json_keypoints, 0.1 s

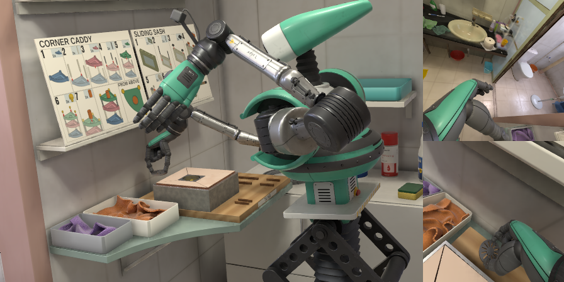R 642 -134 969, -7 20 -98, 98 18 -3, 25, tips 15 19 125, 15 72 126, 7 45 63, -10 42 56, -22 42 51. L 263 405 1287, 81 -13 -57, 12 -92 38, 96, tips 15 12 123, 21 -106 124, 4 -106 125, -13 -107 122, -28 -104 102. Base. Camera -465 1421 1472, 48 -85 -22, -87 -48 -7
{"right": {"points": [650.1, -158.2, 1086.1, 620.2, -138.4, 969.4, 664.2, -130.2, 968.1], "thumb": [15.2, 18.8, 124.6], "index": [15.1, 72.4, 125.9], "middle": [6.5, 44.8, 63.0], "ring": [-10.3, 42.0, 56.4], "little": [-21.9, 41.5, 51.3]}, "left": {"points": [165.2, 421.0, 1355.1, 269.5, 352.1, 1308.8, 255.8, 458.5, 1264.8], "thumb": [15.0, 12.0, 123.1], "index": [21.1, -105.6, 124.2], "middle": [4.0, -106.2, 125.3], "ring": [-12.6, -106.9, 121.5], "little": [-28.2, -104.4, 102.2]}, "base": [0.0, 0.0, 0.000]}

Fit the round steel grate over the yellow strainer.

{"right": {"points": [629.1, -151.8, 1117.5, 602.6, -130.8, 1001.4, 631.3, -125.4, 999.5], "thumb": [17.2, 41.6, 119.5], "index": [18.0, 48.9, 119.4], "middle": [6.5, 44.9, 63.0], "ring": [-10.2, 42.7, 55.6], "little": [-21.7, 42.2, 50.5]}, "left": {"points": [165.1, 421.1, 1355.0, 269.3, 352.1, 1308.7, 255.7, 458.5, 1264.7]}, "base": [-0.1, 0.1, 0.000]}
